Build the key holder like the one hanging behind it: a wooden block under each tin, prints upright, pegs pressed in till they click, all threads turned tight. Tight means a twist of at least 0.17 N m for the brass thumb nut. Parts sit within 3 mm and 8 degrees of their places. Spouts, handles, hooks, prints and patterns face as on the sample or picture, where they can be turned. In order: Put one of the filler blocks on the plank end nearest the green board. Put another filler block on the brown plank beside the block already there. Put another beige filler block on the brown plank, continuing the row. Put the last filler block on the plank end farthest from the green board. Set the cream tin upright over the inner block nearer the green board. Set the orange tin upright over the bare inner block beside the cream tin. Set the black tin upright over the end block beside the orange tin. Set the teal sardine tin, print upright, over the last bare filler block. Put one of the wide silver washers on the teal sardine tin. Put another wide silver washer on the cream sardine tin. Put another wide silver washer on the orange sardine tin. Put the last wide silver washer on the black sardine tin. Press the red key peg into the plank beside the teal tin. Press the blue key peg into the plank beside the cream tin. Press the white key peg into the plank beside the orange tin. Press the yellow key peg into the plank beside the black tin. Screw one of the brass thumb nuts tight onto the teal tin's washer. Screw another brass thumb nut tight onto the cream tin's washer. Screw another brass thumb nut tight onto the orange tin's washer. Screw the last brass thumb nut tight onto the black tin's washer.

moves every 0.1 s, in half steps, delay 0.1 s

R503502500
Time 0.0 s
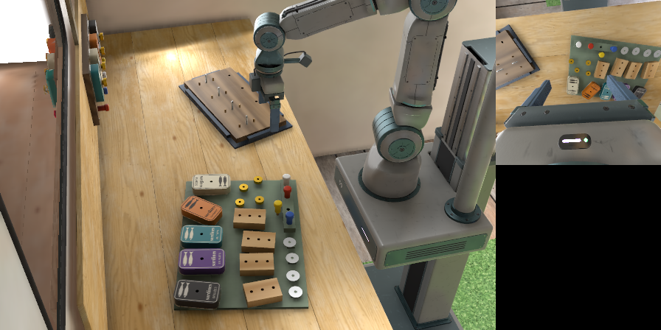C541 R507727554500600500522500402110e596642550

B499500503
B497500512
B495500526
R503500500 B492500541
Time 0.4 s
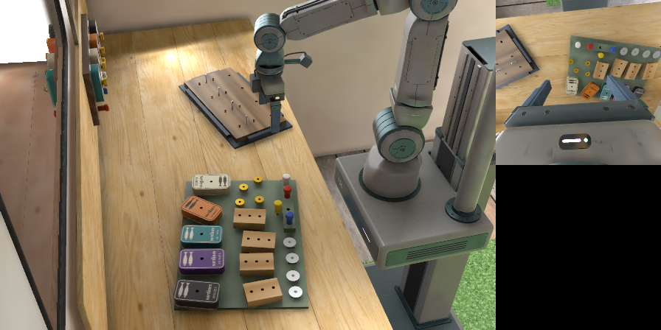C541 R508727551500600500524500403110e596642550

B488499555
R504500499 B484499566
B483499572
B483499575
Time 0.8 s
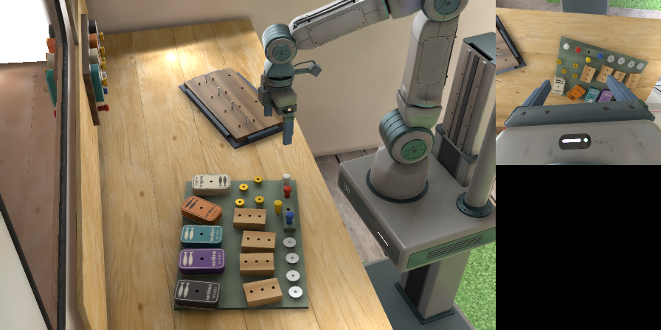C541 R516727536500600500540500408110e602642550

B483498580
B483498583
B483498583
B483498580
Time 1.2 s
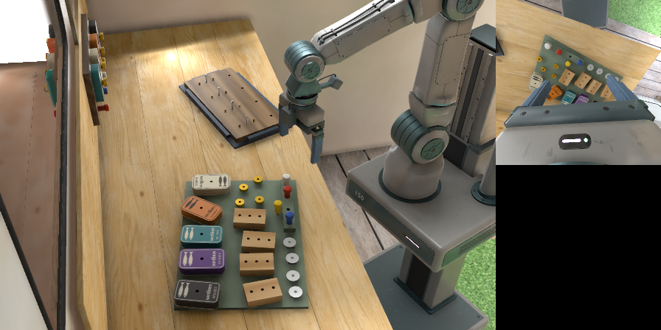C541 R528727518500600500560500420110e610642551

B483498576
B484499570
B486499562
B489499552
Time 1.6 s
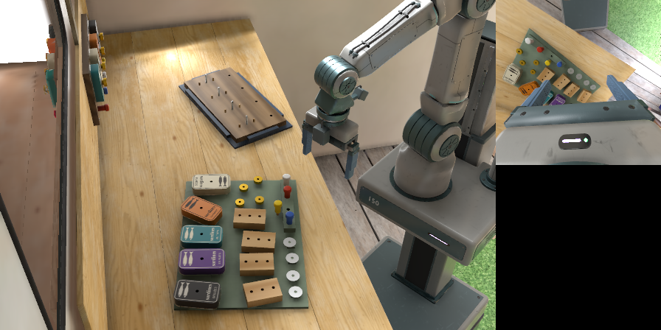C541 R543727505500600500575500434110e617642554

B491499542
B493499530
B495499521
B495499509
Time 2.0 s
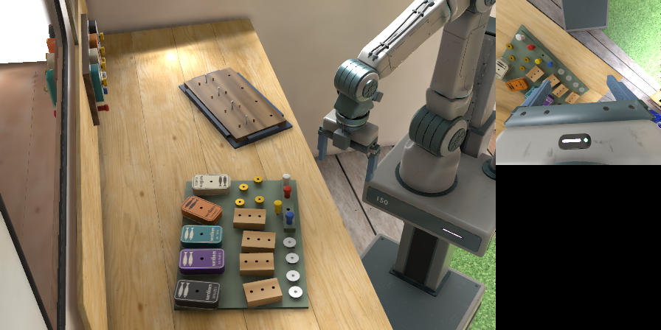C541 R551726501500600499581500441110e618642554

R500506492 B486500499
B470500498
B455500498
B447500498
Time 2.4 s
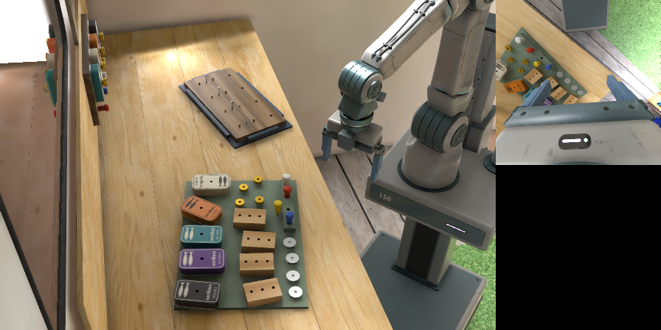C541 R554728508502600500581499442110e624642563

R531492499 B447500497
B452500496
B466500497
B484500498
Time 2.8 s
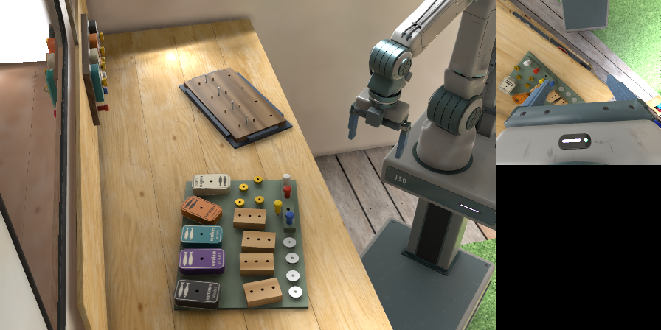C541 R573725524498600499581501442110e636642579

B498500494
B503500485
B502500473
B500500459
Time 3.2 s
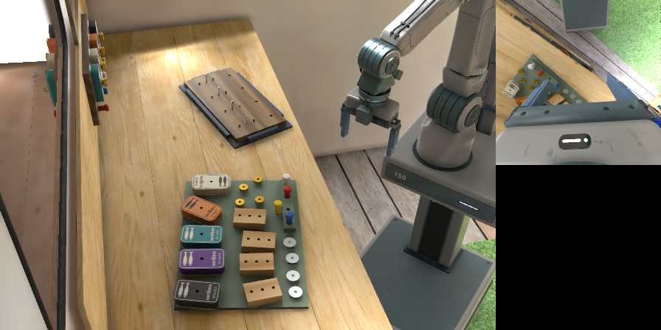C541 R563728528501600500578499438110e635642579

B500500447
R521496500 B499500437
B499500429
B499500422
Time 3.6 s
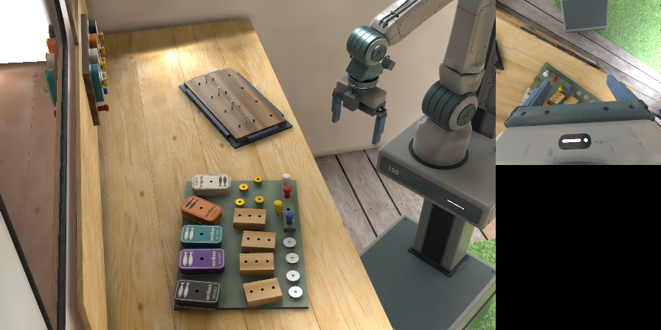C541 R558726541499600500567500426110e636642581

B500500418
B500500417
B500500418
R499502501 B500500421
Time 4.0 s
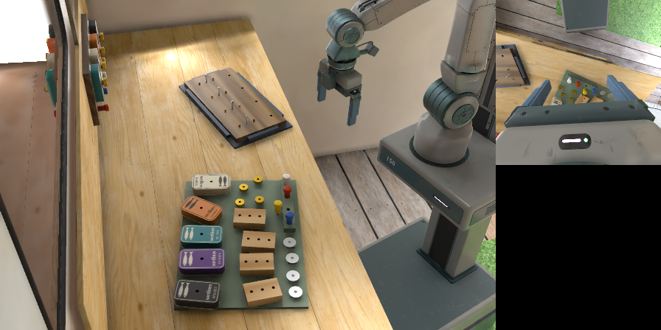C541 R547727563500600500548500412110e630642583

B500500427
B500500434
B499500444
B499500454
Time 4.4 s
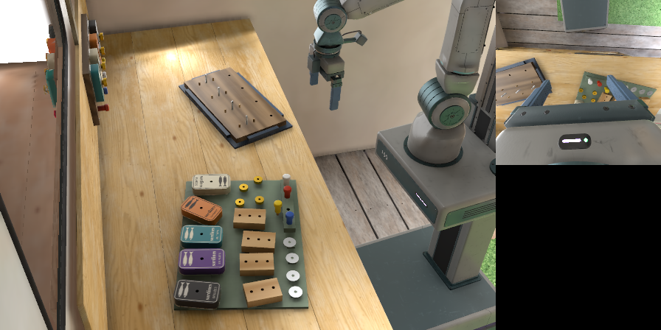C541 R545727581500600500531500405110e632642586

B500500465
R505500493 B501500479
R504500499 B502500492
B510500499
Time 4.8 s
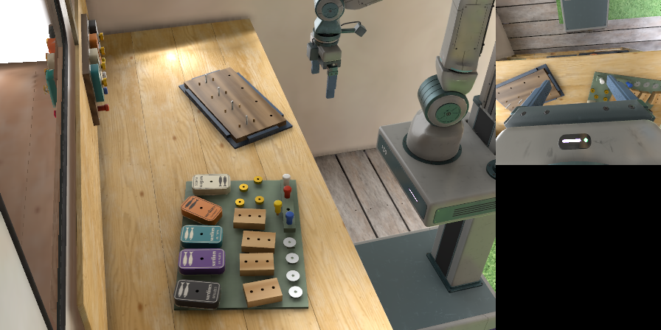C541 R544727589500600500524500403110e632642586

B525500501
B541500502
B552500503
B555500503
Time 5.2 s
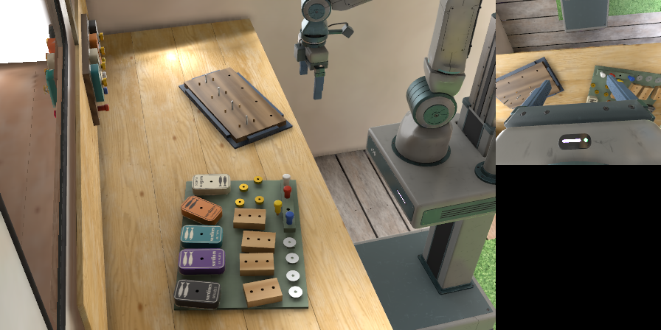C541 R530727585500600500524500403110e619642583

B551500502
B540500502
B525500501
hold
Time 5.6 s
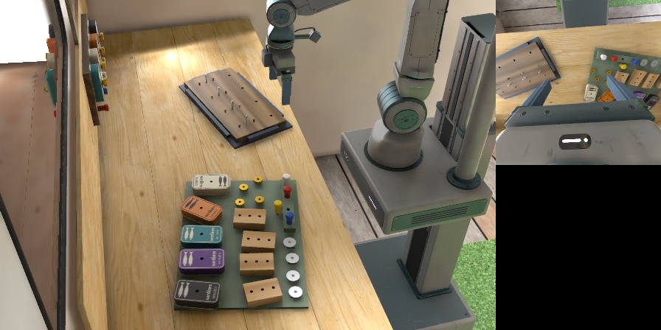C541 R513727580500600500524500403110e602642579

hold
R506500500
hold
hold
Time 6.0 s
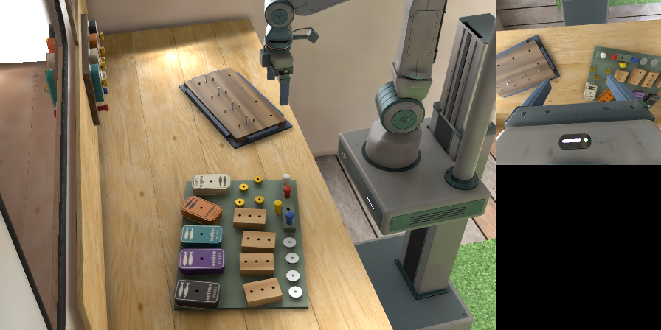C541 R514727580500600500524500403110e602642579

hold
R497514484500502500460 B500500500
R489528464500504500460
R482544438500506500460
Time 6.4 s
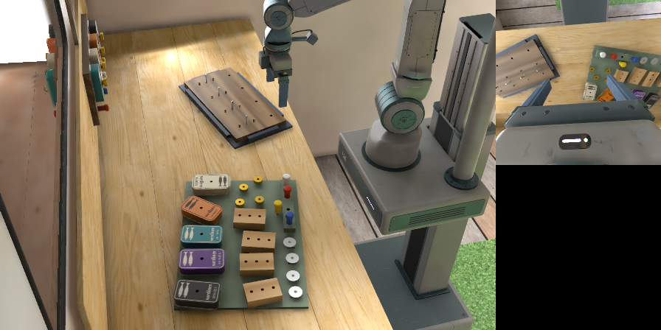C541 R512729577500600500523500403079e600642579

R476554422500510500485
R472562412500512500500
R470564411500512500500
R472564409500514503500
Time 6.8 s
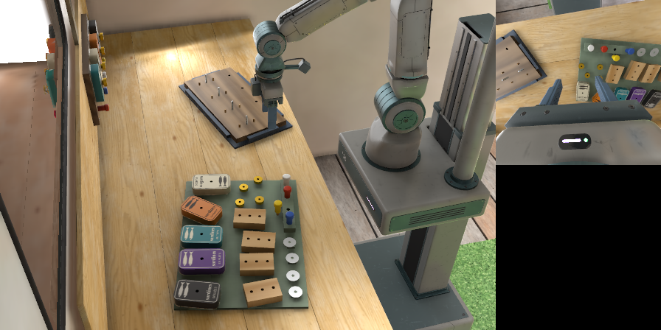C541 R507741560501600500516500401064e588642576

R472562409500514503500
R470562411499514501500
R470564411499514501500
R470564411499514501500
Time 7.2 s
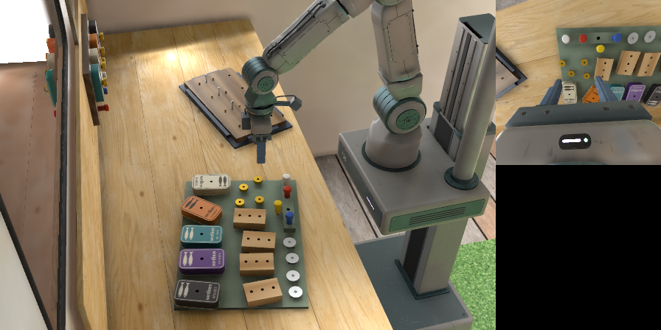C541 R501754541500600500505500400064e572646571

R473564414499512501500
R477566427500510500500
R480568442500508500500
R488560463
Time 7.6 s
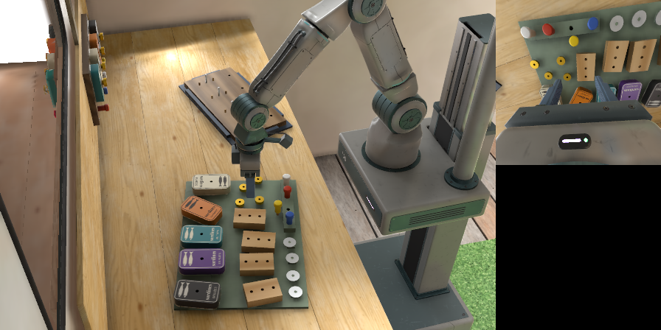C541 R496767526501600501498501400064e558653562

R495546483499502501500
R502524496
hold
hold
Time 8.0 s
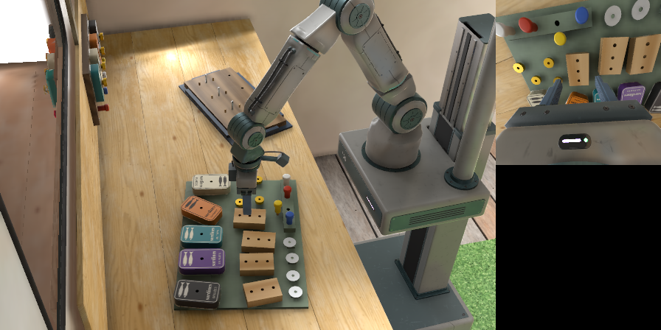C541 R495774523500600500497500400064e554655559

R501500501
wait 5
R504502502
hold
hold
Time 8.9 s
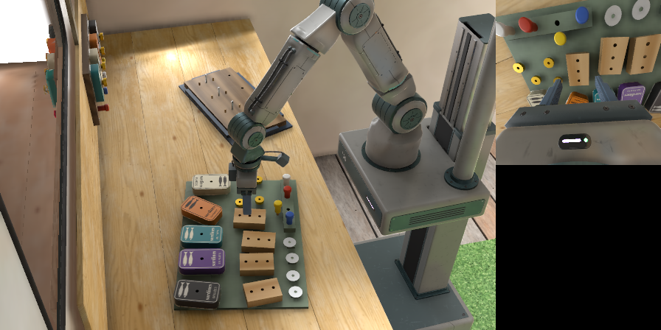C541 R495774523500600500497500400064e554655559

R503500500
hold
R503504500
R506524500500504500500
R508546500500508500500
R508562500
R506566500
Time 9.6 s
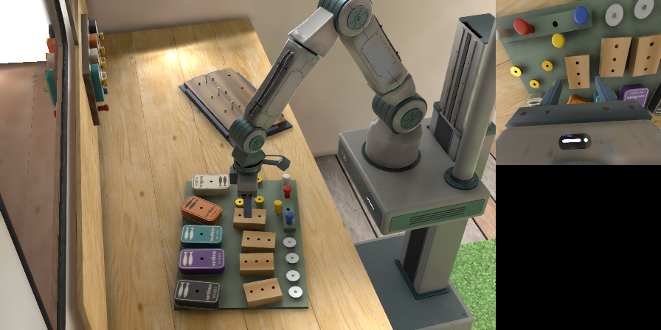C541 R496780523500600500493500400064e550658557

R503556500
R500540500
R501520501
hold
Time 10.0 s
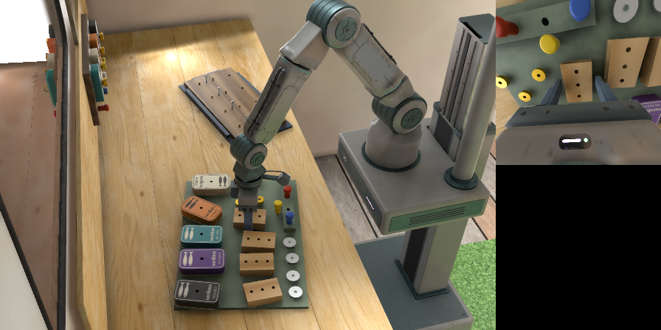C541 R496790523500600500493500400064e546662554

hold
R503500500500500500484
hold
hold
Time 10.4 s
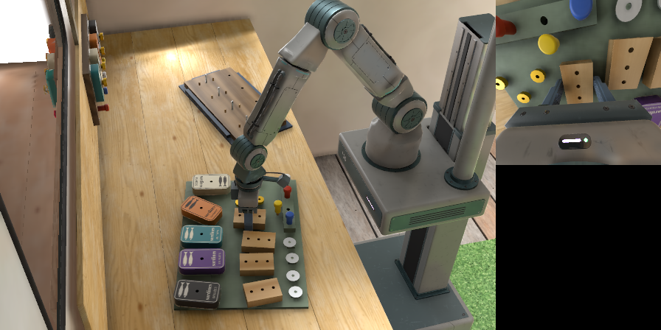C541 R496790523500600500493500400051e546661554

R503500500500500500495
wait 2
R501478501499500501507
R503450503
R504420513500498500500
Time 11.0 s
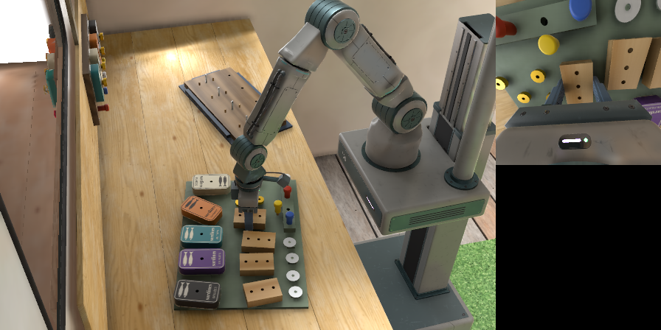C541 R496787523500600500493500400051e548659556

R504406529500496500500
R503412560500492500500
R505432589500486500500
R506462608501482499500
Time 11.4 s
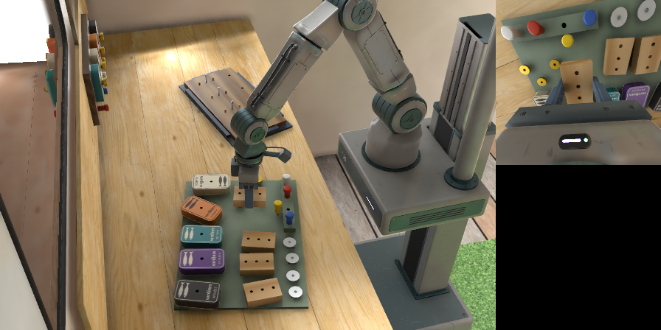C541 R496770532500600499497499400051e560651565

R506484616501480499500
R505496619500480500500
R507500621500478500500
R507500621501476501500
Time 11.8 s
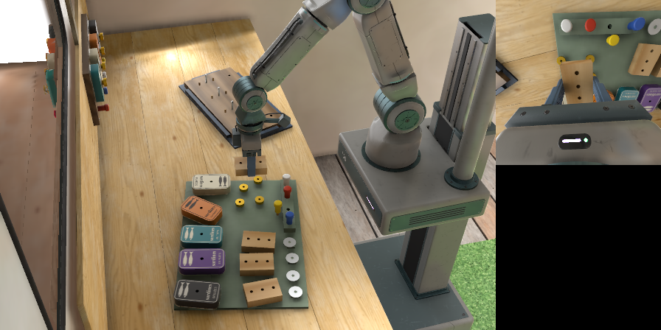C541 R497766555500600499512499401051e565648575

R507502621501476501500
R507502621500478500500
R505500619501478499500
R505500619501476499500
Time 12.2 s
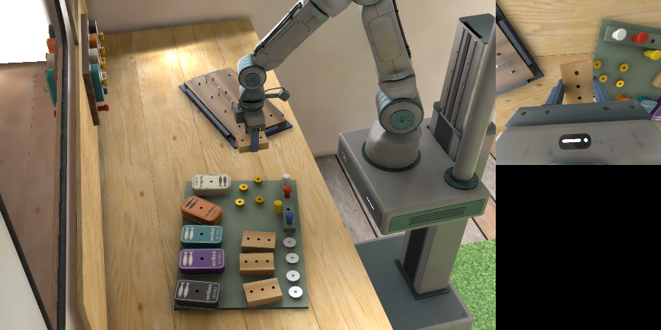C541 R497766580500600499527499404051e567647582

R505500619500476500500
R505502622500478500500
R505502619501480501500
R506504614501482501500
